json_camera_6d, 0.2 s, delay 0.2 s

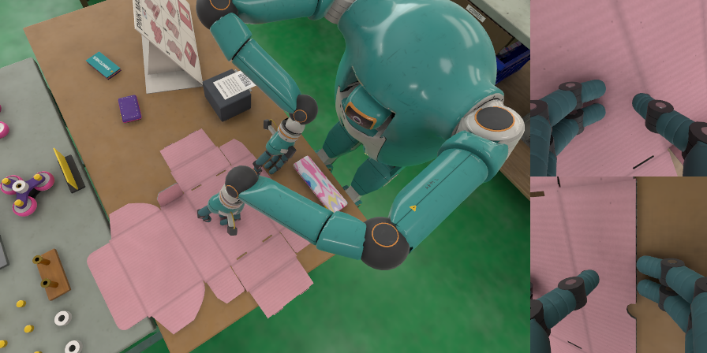R -2 -20 946, -40 61 68, 70 -27 66, 32, tips 0 -26 146, 12 24 146, -12 24 146. L -134 114 879, -36 43 82, -92 -2 -40, 23, tips 0 21 145, 12 -19 146, -12 -19 146. Base. Camera 1678, 5 -41 -91
{"right": {"position": [-0.002, -0.020, 0.946], "rotation": [-0.584, -0.746, 0.322, 0.705, -0.268, 0.657], "gripper": 0.032, "thumb": [0.000, -0.026, 0.146], "index": [0.012, 0.024, 0.146], "middle": [-0.012, 0.024, 0.146]}, "left": {"position": [-0.134, 0.114, 0.879], "rotation": [0.159, 0.901, -0.404, -0.918, -0.015, -0.395], "gripper": 0.023, "thumb": [0.000, 0.021, 0.145], "index": [0.012, -0.019, 0.146], "middle": [-0.012, -0.019, 0.146]}, "base": [0.000, 0.000, 0.000]}

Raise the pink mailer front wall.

{"right": {"position": [-0.009, -0.016, 0.945], "rotation": [-0.584, -0.745, 0.323, 0.705, -0.268, 0.656], "gripper": 0.035, "thumb": [0.000, -0.026, 0.145], "index": [0.012, 0.027, 0.147], "middle": [-0.012, 0.025, 0.146]}, "left": {"position": [-0.132, 0.121, 0.897], "rotation": [0.158, 0.900, -0.405, -0.922, -0.012, -0.388], "gripper": 0.041, "thumb": [0.000, 0.021, 0.145], "index": [0.012, -0.033, 0.150], "middle": [-0.012, -0.043, 0.151]}, "base": [0.000, 0.000, 0.000]}
